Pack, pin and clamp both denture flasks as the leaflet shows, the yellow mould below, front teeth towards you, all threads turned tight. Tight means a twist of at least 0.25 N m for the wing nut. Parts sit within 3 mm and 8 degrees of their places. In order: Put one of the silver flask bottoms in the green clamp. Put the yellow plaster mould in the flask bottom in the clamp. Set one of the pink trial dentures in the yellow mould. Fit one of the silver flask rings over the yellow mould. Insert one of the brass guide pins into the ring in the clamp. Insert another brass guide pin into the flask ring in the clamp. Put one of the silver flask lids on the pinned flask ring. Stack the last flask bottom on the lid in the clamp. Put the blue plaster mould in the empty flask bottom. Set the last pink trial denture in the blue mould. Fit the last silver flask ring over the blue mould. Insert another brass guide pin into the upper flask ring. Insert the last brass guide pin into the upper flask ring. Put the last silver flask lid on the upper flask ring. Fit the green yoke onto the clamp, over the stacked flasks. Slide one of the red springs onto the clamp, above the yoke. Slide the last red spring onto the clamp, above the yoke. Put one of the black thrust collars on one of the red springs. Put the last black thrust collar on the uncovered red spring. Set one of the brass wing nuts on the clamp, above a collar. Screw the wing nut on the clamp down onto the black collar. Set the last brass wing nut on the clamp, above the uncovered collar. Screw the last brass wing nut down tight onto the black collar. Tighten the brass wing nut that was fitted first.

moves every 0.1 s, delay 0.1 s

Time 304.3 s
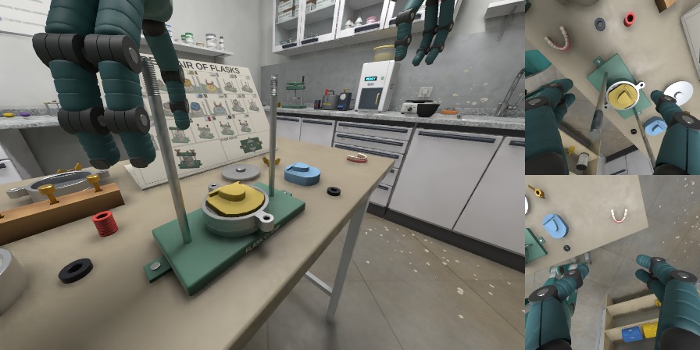C524 R572483347500600500589500546067t500457645i512541647m488541647e616442289 L471508287500600501493499600111t500565645i512437647m488437647e410445244 E468524

R500501501 L438501503499522500500
R500508505 L438501503500522501500e472505472
R499518511 L438502503500522501500e476504473
R498529518 L439503502500521500500e478506474
R498539523 L438503501500521500500
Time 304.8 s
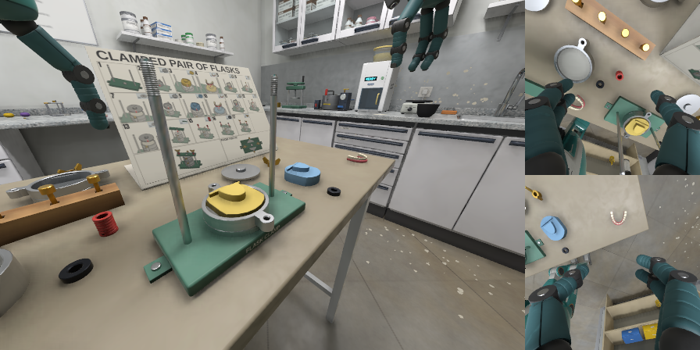C524 R572487350500600500589500546067t500457645i512541647m488541647e615443290 L437508289500600500534500594111t500565645i512437647m488437647e392449228 E468524

R498545527500501500500 L438503500500521501500
R498547529 L439503500500521501500
R498551528 L439506500499521500500
R498551526 L440508500499521500500
R498547521 L446508500500520501500
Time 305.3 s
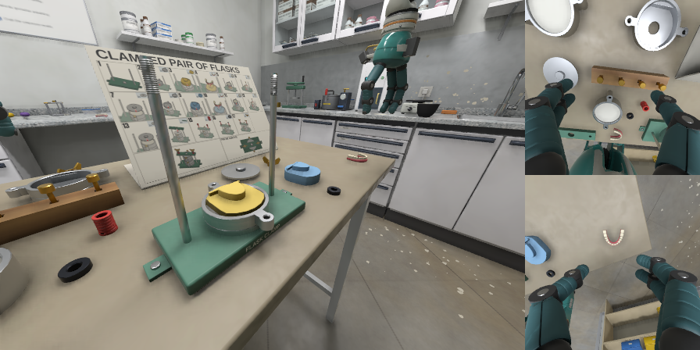C524 R571511364500600499589500545067t500457645i512541647m488541647e609449300 L403510289501600500567500574111t500565645i512437647m488437647e383453217 E468524

R499541515 L454507500501517501500
R500530508 L466505500501512500500
R500519503501501501500 L479503501500508500500
R500509501 L490502501500504501500
R500503500501500500500
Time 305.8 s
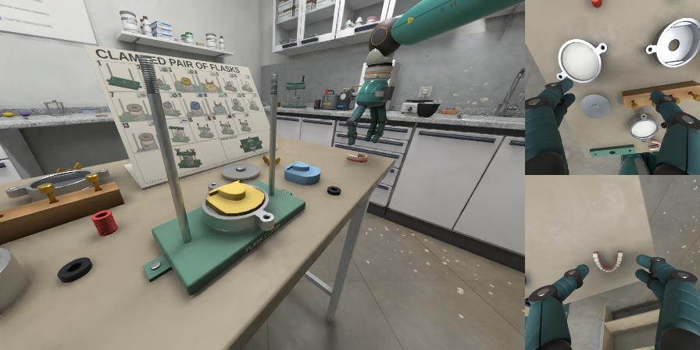C524 R570530371500600499590500545067t500457645i512541647m488541647e604456306 L381513289501600500585499553111t500565645i512437647m488437647e382456214 E468524

hold
R500500500
hold
hold
R496507500500501500500
R493513499
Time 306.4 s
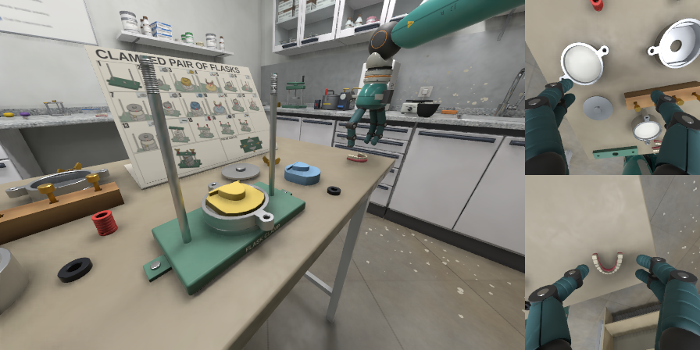C524 R570531371500600500590500545067t500457645i512541647m488541647e604456306 L380514289500600500585500552111t500565645i512437647m488437647e382456214 E468524

R493517499499501500500e494503505
R496517500
R498513500
R500510500
hold
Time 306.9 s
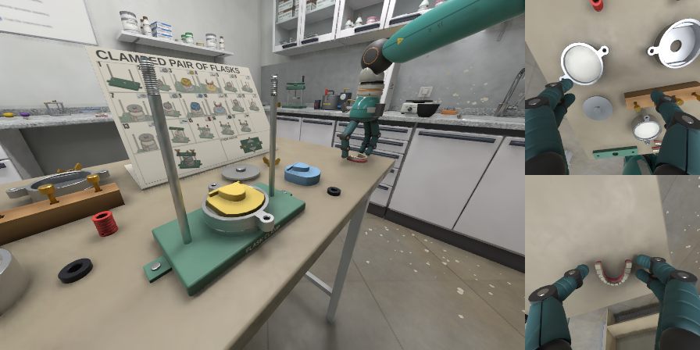C524 R568540370500600499590500543067t500457645i512541647m488541647e602459308 L380514289500600500585500552111t500565645i512437647m488437647e382456214 E468524

hold
hold
Rt500508500i500492500m500492500
Rt500512500i500488500m500488500
Rt500512500i500488500m500488500
Rt500512500i500488500m500488500
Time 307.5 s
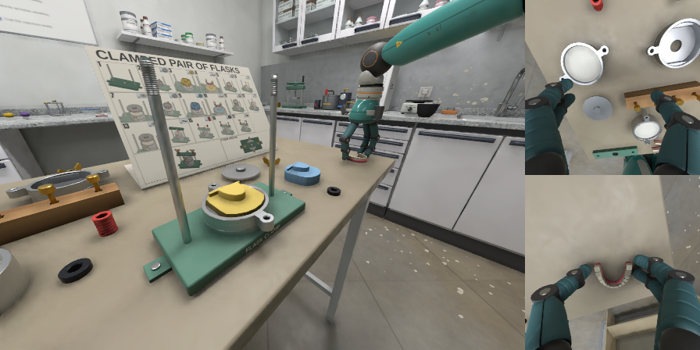C524 R568540371500600500590500543056t500463646i512536647m488536647e601459308 L380514289500600500585500552111t500565645i512437647m488437647e382456214 E468524

Rt500501499i500499499m500499499
Rt500505499i500498499m500497499
Rt500508497i500496498m500495498
Rt500509498i500495499
Rt500510498i500493499m500493499
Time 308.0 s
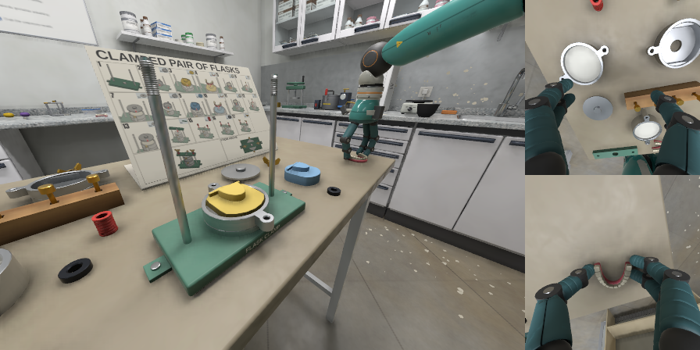C524 R568540371500600500590500543048t500467646i512532647m488532647e602459308 L380514289500600500585500552111t500565645i512437647m488437647e382456214 E468524

Rm500492499
hold
hold
R500495500
R500489499
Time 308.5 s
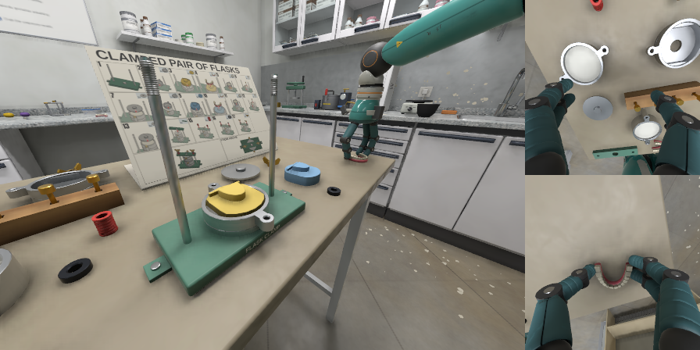C524 R568540371500600499590500543046t500468645i512530646m488532647e602459308 L380514289500600500585500552111t500565645i512437647m488437647e382456214 E468524

R498482498
R495475495
R486467488500498500500
R477463480500497500500
R469463472500496500500
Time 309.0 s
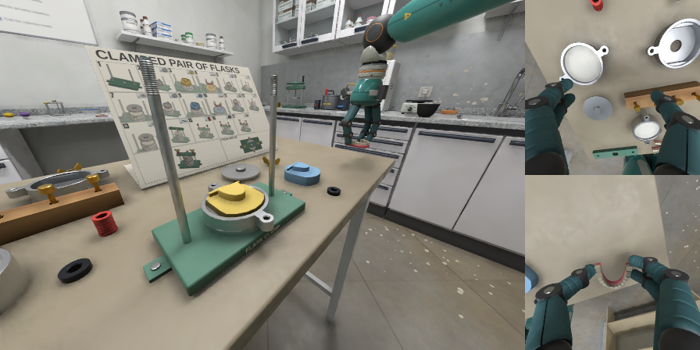C524 R563527367500600500589500545046t500468645i512530646m488532647e604455306 L380514289500600500585500552111t500565645i512437647m488437647e382456214 E468524

R464465468499496500500
R462467466499495500500
R461469465499495500500
R461471465499495500500
R460471464499495500500e487492507
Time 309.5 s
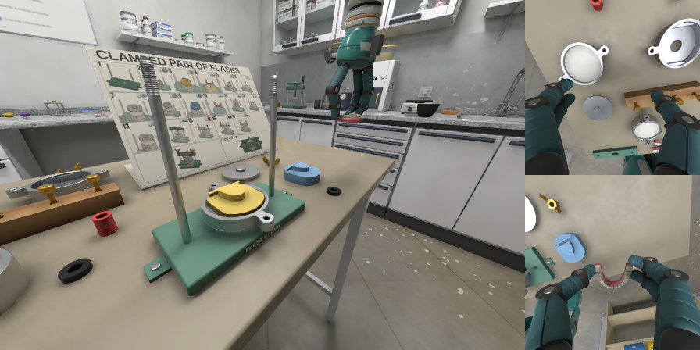C524 R543508349500600500585500552046t500468645i512530646m488532647e604449304 L380514289500600500585500552111t500565645i512437647m488437647e382456214 E468524

R460472464499495500500
R460472464499496501500
R460473464499496500500
R459473464500495500500
R458476463499495500500e467491515
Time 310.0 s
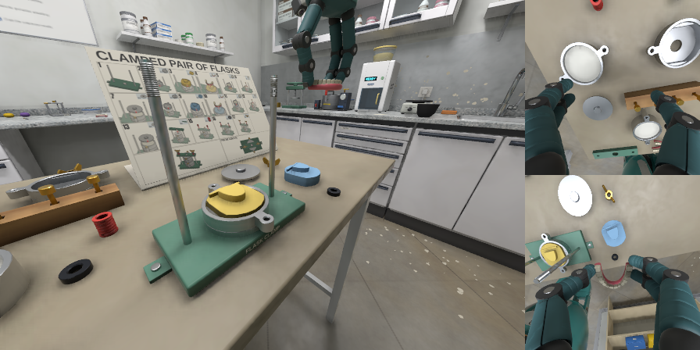C524 R521493329500600500580500560046t500468645i512530646m488532647e595446309 L380514289500600500585500552111t500565645i512437647m488437647e382457214 E468524

R457479463499495500500e463490514
R456487462499495500500e460491513
R456495462500495501500e458493511
R460510465500495500500e458499510
R466521470499495500500
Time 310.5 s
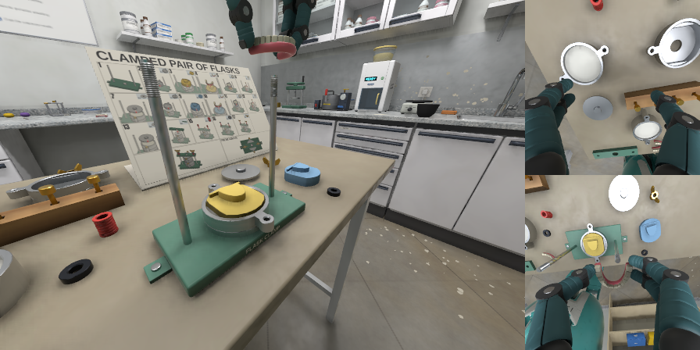C524 R498486308500600501574500567046t500468645i512530646m488532647e573441317 L380514289500600500585500552111t500565645i512437647m488437647e382457214 E468524

R475533479499496501500
R485538487500497501500
R493532494500497500500
R498521498
R500510500
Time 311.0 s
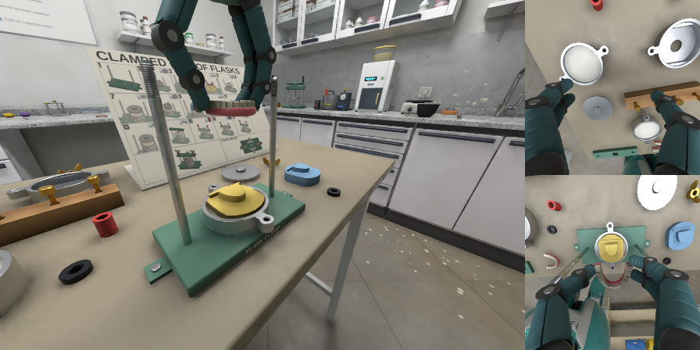C524 R488503299501600500570500572046t500468645i512530646m488532647e559448321 L380514289500600500585500552111t500565645i512437647m488437647e382457214 E468524

R500503500
hold
R500500500
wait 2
R497506501500499501500
R495513501
R496521501500499500500
